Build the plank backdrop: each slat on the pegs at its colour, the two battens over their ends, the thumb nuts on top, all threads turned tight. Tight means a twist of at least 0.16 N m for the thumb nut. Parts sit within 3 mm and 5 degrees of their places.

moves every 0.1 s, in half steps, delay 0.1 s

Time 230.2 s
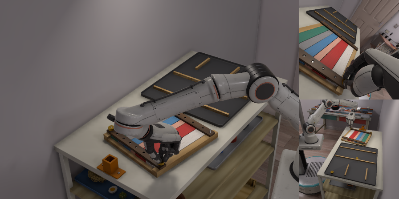C534 R498766555503600503575496566000t521558675i533579677m509579675r486559583l469558576e575686546

R498512501500538500500t500496501m500502502
R498512501500522500500t500498501i500499500m500501502
Rt500499500i500498499r500500498l500501498
R500512500500502500500r500501496l500501497
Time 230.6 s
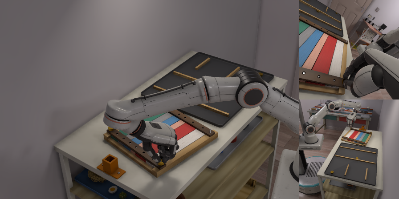C534 R498766555504600502591495542000t522559674i533580678m508579675r486558587l470557579e570691549

Rl500501497
Rt500501500m500501501r500501497l501501498
R500504500t500504499i500497499m500499501r499501497l501501498
R500494500l500501497
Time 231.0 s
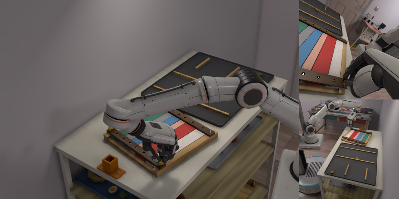C534 R498766555504600502591495541000t522558674i533579677m508578675r486559583l469558576e569692549

R500490500r500501497
R503488501t500501500i499499500m500500501
R504490500501490502500t499491503i500503501m501504502r500499503l501499502
R503492501500474500500r500497510l501497508
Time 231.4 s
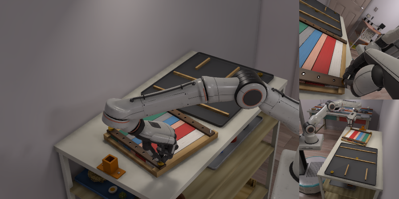C534 R498765555505600502591495541000t522561674i533577677m508578676r486560580l469559573e569692549

R504496500500454500500
R504498500500440500500
R504496500501432502500r500500503l500500502
R504496500501428502500r500500503l500500502
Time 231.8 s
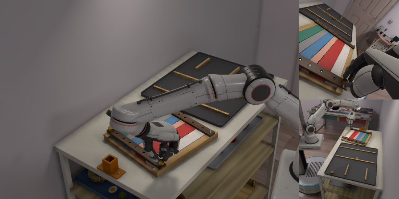C534 R498764555504600503573495568008t521552677i534581678m509581678r486557590l469556581e576685546

R504496500500428500500r500500503l501500502
R504498500500428500500r500500502l501500502
R504496500499428503500l501500502
R504496500499428503500
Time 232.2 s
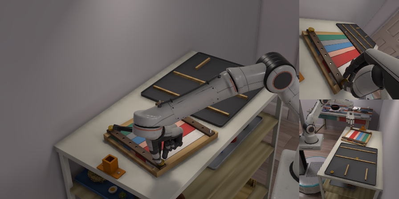C534 R498765555503600503527496596008t521552677i534581678m509581678r486557593l470556583e590674545

R505496502501428502500
R505498502501428502500
R505496502499428503500
R506496504499428503500
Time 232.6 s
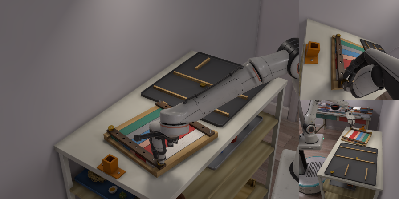C534 R499764554501600503472497596008t521552677i534581678m509581678r486557593l470556584e606664549

R506496504499428503500
R503498503499428503500
R503498503499432503500
R504498505498436501500
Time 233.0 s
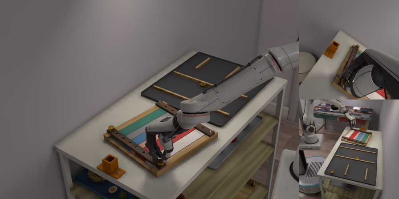C534 R499764554499600502425498566008t521552677i534581678m509581678r486557593l470556584e621660555

R504496505498442501500
R502496504499454503500
R503498503499462503500
R503498503498466501500
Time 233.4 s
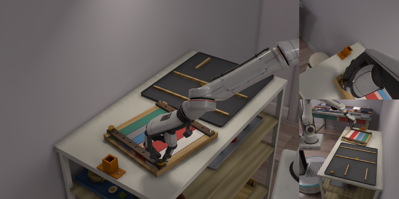C534 R499764554498600502404498529008t521552677i534581678m509581678r486557593l470556584e628658558

R502498504498466501500
R502498504498468501500
R502498504498468501500
R502498504496468502500
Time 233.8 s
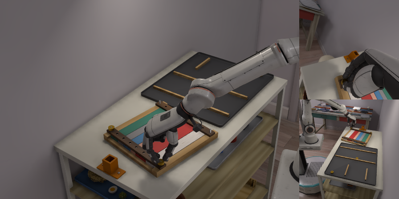C534 R499764555498600501400498501008t521552677i534581678m509581678r486557593l470556584e629658559

R501498502496468500500
R501498502497468499500
R501498502498464501500
R501498502498460501500
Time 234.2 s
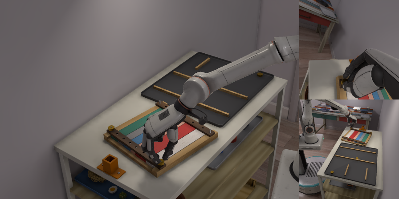C534 R499764555498600500402498479008t521552677i534581678m509581678r486557593l470556584e627659560

R503498501497458499500
R501498502497450499500
R499498503498442501500
R501498502497436499500
